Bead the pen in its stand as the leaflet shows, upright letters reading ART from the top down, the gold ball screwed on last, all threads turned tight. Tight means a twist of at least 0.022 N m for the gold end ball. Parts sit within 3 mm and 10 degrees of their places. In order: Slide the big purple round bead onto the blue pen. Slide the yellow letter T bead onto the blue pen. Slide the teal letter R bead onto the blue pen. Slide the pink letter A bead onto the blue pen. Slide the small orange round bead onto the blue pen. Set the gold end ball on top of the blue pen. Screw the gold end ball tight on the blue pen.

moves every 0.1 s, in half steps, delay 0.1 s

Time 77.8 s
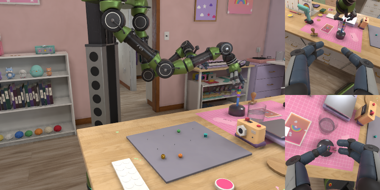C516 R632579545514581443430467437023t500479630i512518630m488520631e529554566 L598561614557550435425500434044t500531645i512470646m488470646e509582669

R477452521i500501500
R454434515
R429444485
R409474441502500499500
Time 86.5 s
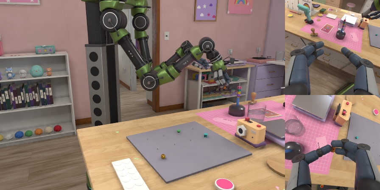C516 R604570521517582445429471436002t500490628i512505629m488512631e512568555 L598561614557550435425500434044t500531645i512470646m488470646e509582669

R592488626
R581494614
R563496587500498500500
R545500562
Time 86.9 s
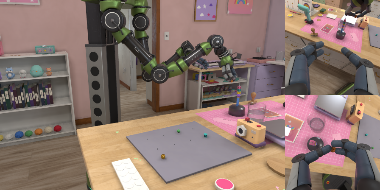C516 R620568543515581444429470437002t500490628i512505629m488512631e523559565 L598561614557550435425500434044t500531645i512470646m488470646e509582669

R525500535
hold
hold
hold
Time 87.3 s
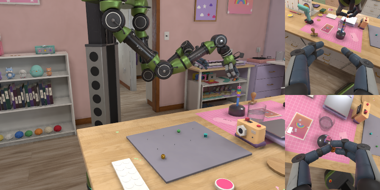C516 R627568551516581444429470436002t500490628i512505629m488512631e527556568 L598561614557550435425500434044t500531645i512470646m488470646e509582669

Rt500502500m500493496
hold
hold
hold
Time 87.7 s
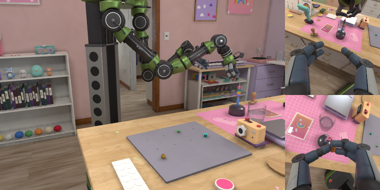C516 R627568551516581444429470436003t500489629i512505629m488512631e527556568 L598561614557550435425500434044t500531645i512470646m488470646e509582669

R495498496t500504498i500499500
hold
hold
hold
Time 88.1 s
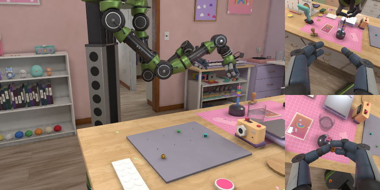C516 R626568551516581444429470436002t500489630i512505629m488512631e527556568 L598561614557550435425500434044t500531645i512470646m488470646e509582669

hold
R499500498
R502500495
R504500491
R508498489
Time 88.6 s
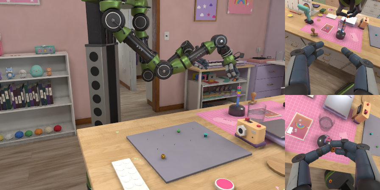C516 R627569550516581444429470436002t500489630i512504629m488512631e527556568 L598561614557550435425500434044t500531645i512470646m488470646e509582669

R508498489
R508498489
R508500489
R509500491
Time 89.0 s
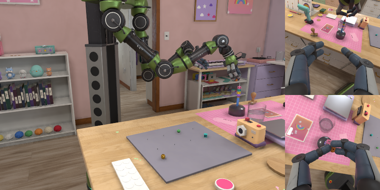C516 R628569548516582444429470436002t500489630i512504629m488512631e528555567 L598561614557550435425500434044t500531645i512470646m488470646e509582669

R509500491
R508498489
R508498489
R506498490
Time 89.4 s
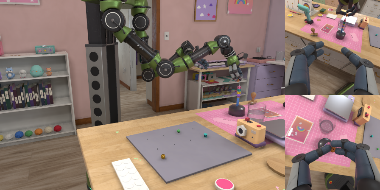C516 R630569547516581444429470436002t500489630i512504629m488512631e530553566 L598561614557550435425500434044t500531645i512470646m488470646e509582669

R506500490
R506502490
R504506491
R502508495
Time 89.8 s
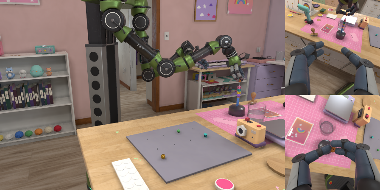C516 R632569545516581444429470436002t500489630i512504629m488512631e531552566 L598561614557550435425500434044t500531645i512470646m488470646e509582669

R501510497
R497512499
R497512499
R497514499
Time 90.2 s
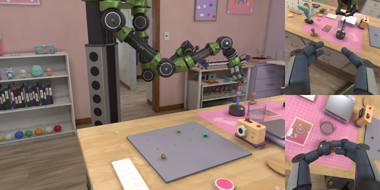C516 R632571545516581444429470436002t500489630i512504629m488512631e530552565 L598561614557550435425500434044t500531645i512470646m488470646e509582669

R497514499
R497514499
R497512499
R498512501
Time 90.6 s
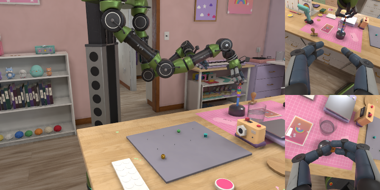C516 R632574545516581444429470436002t500489630i512504629m488512631e530553565 L598561614557550435425500434044t500531645i512470646m488470646e509582669

R498508501
hold
R497500499
hold
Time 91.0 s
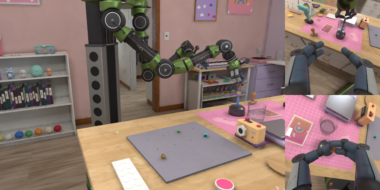C516 R632575545516581444429470436002t500489629i512504629m488512631e529554565 L598561614557550435425500434044t500531645i512470646m488470646e509582669

hold
R497500499t500504498m500494498
Rt500503499m500497499
Rt500501500m500499500
Rt500498500i500501500m500501500
Rt500497500i500503500m500502499
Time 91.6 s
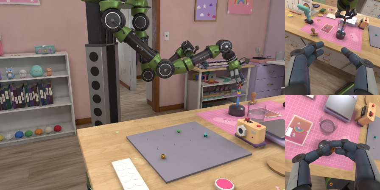C516 R632575545516581444429470436002t500489629i512504629m488513631e529554565 L598561614557550435425500434044t500531645i512470646m488470646e509582669

Rt500496500i500505500m500503499
Rt500493500i500510500m500506499
Rt500491500i500513501m500509500
Rt500493500i500511502m500505500
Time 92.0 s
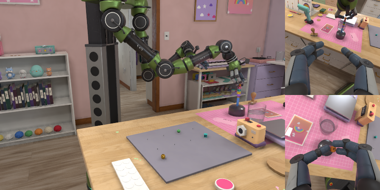C516 R632576545516582444429470436011t500485630i512509629m488516631e529554565 L598561614557550435425500434044t500531645i512470646m488470646e509582669

Rt500497500m500502500
hold
R497492504
R491476514i500501500
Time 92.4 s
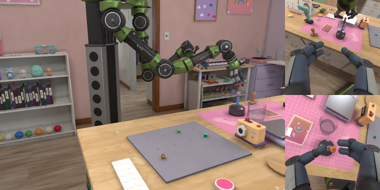C516 R632575545516581444429470436025t500479630i512519630m488521631e529554565 L598561614557550435425500434044t500531645i512470646m488470646e509582669

R481454519
R456436516
R433436492502500499500
R411464449
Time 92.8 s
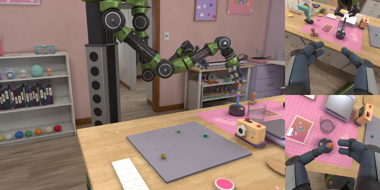C516 R629570547516581444429470436025t500479630i512520630m488521631e529554566 L598561614557550435425500434044t500531645i512470646m488470646e509582669

R397496409502500499500
R390518386
R388526378502500499500
R388528378
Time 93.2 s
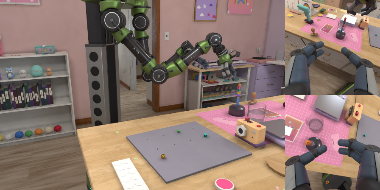C516 R614566536518582445429472435025t500479630i512520630m488521631e519563561 L598561614557550435425500434044t500531645i512470646m488470646e509582669

R389528380500498500500
R389526380499498498500
R390526379
R390526379501500497500
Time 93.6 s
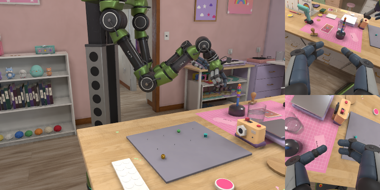C516 R596571515519582446430473434025t500479630i512520630m488521631e505571553 L598561614557550435425500434044t500531645i512470646m488470646e509582669

R390528379
R391528381502500499500
R389526381 L499502494
R389526381500498500500 L504512478496498497500
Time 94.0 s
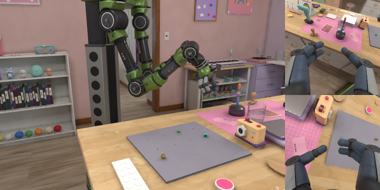C516 R577576495520582447430474433025t500479630i512520630m488521631e493576548 L598561614557550435425500434044t500531645i512470646m488470646e509582669

R389526381499498498500 L511528456495498494500
R391526381 L519544427490498489500
R391526381501500497500 L527558403486496487500
R391526381 L532570382484496486500
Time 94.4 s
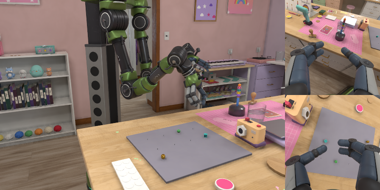C516 R559580475522582447431475432025t500479630i512520630m488521631e484577543 L600564607559546434425500433044t500531645i512470646m488470646e507582669

R391528381502500499500 L533578373483494484500
R392534382 L535582367482494482500
R393544384500498500500 L538582368482494482500
R398558388499498498500 L543582370482494482500
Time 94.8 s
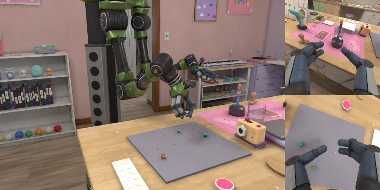C516 R541586454523583449431477432025t500479630i512520630m488521631e478577536 L606576586564535432427500431044t500531645i512470646m488470646e506582667

R406570400 L549578376482494482500
R419578416501500497500 L553570389485494483500
R434574433 L554558412486496487500
R454560454 L547540438490496489500
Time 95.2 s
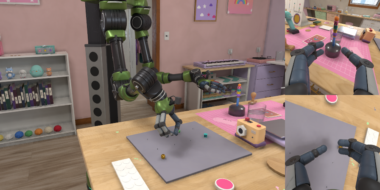C516 R525597436525583449431478431025t500479630i512520630m488521631e473575530 L614590565569521431429500429044t500531645i512470646m488470646e514581660

R470540473 L534526462492498493500
R485520488 L519512481
hold
hold
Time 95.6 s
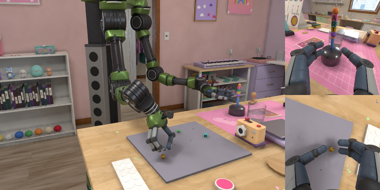C516 R519606429525583449431479431025t500479630i512520630m488521631e471574527 L621595556571514431431500428044t500531645i512470646m488470646e522578654

R498498501
hold
R498500501
R499510503 L506500495
R500524504 L517502485
R500534504499498498500 L527502475
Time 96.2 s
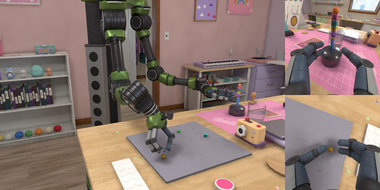C516 R519606429525583449431478431025t500479630i512520630m488521631e471574527 L622596555571514431431500428044t500531645i512470646m488470646e522578654

R500536504 L535502471
R497526504 L533504472
L528504476
L519502484
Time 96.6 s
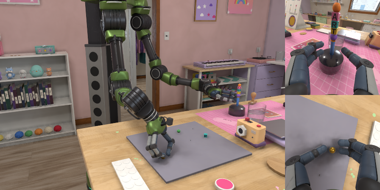C516 R519612429526582449431479431025t500479630i512520630m488521631e471575529 L627596550571514431430500428044t500531645i512470646m488470646e528575649

hold
hold
hold
hold
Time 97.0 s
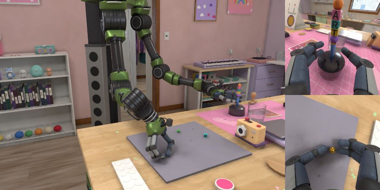C516 R519613430526582449431479431025t500479629i512520630m488521631e471575529 L629597548571514431431500428044t500531645i512470646m488470646e531573647

Rt500499500
hold
R500498504
R501498506
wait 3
Rt500502500i500498500m500498500 Lt500498500i500502500m500502500
Rt500504500i500495500m500495500 Lt500496500i500505500m500505500
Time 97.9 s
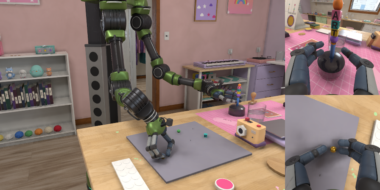C516 R519613430526582449431479431025t500479629i512520630m488521631e471575529 L629597548571514431431500428044t500531645i512470646m488470646e532573647

Rt500505500
Rt500505500i500495500m500495500 Lt500496500i500504500m500505500
Rt500505500i500495500m500495500 Lt500496500i500504500m500505500
Rt500505500i500495500m500495500 Lt500496500i500504500
